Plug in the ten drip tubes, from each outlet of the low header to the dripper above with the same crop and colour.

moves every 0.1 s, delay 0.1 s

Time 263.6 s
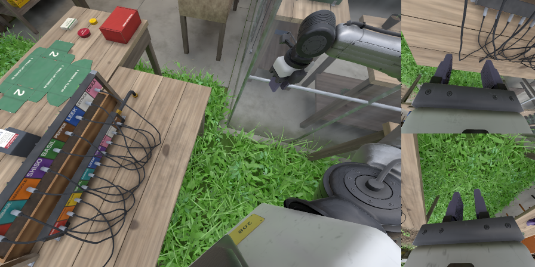C569 R568604334500600500597500526025e642561299 L376608188499600500528500596060e403570111 E465569

L526481464e532511472
L519486474e525506479
L510492486
hold
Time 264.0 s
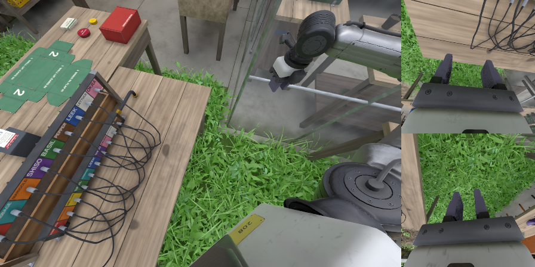C569 R568604334500600500597500526025e642561299 L384603177499600500528500596060e413573102 E465569

hold
hold
L500500500 E502500
E516498
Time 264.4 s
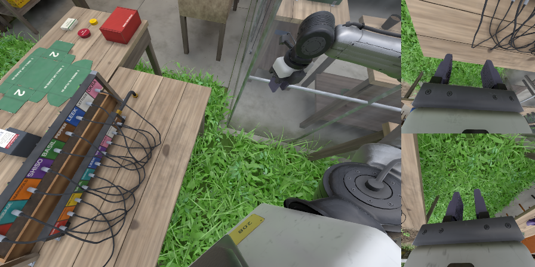C569 R568604334500600500597500526025e642561298 L384603176500600500528500596060e413573102 E465569

E542494
E577489
E609485
E635482
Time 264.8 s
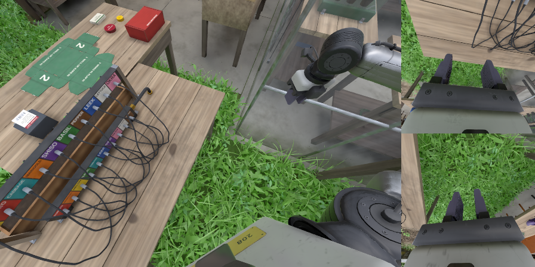C567 R591605314500600500600500501025e653561261 L373603206500600500551500586060e383573127 E479567

E648480
E650480
E638482
E614485
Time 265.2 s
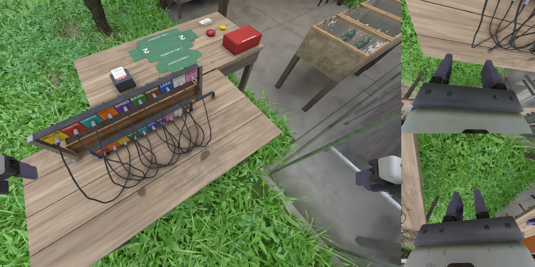C562 R620606246500600500582500443025e641563167 L380605283500600500591500541060e343575212 E514562

E580489
hold
hold
hold
